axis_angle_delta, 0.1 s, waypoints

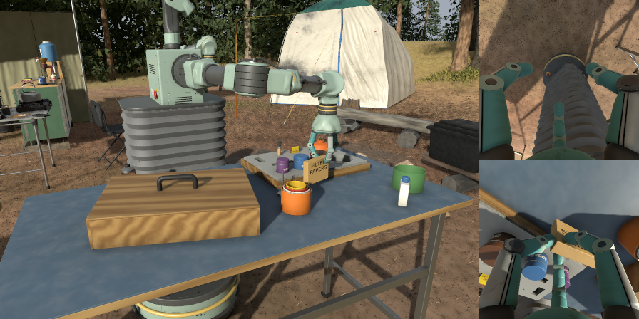R 383 -557 105, 0 0 -100, -98 -19 0, 19, tips 0 -15 145, 16 8 146, -16 8 146. L 303 385 241, 0 1 -100, 96 -28 0, 85, tips 0 51 147, 44 -26 146, -44 -25 147. Base. Camera -294 -1436 462, 37 87 -32, 92 -39 -2

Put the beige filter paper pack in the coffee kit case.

right position: 0.0 0.0 0.8; rotation: 0.30 -0.59 0.75 0.6; gripper: 0.5; thumb: 0.0 1.1 -0.5; index: -2.0 -0.9 -1.1; middle: 2.1 -0.9 -1.1
left position: 0.0 0.1 0.0; rotation: 0.70 0.64 0.32 0.1; gripper: 8.6; thumb: 0.0 0.0 0.0; index: 0.0 0.0 0.0; middle: 0.0 0.0 0.0
base: 0.0 0.0 0.0
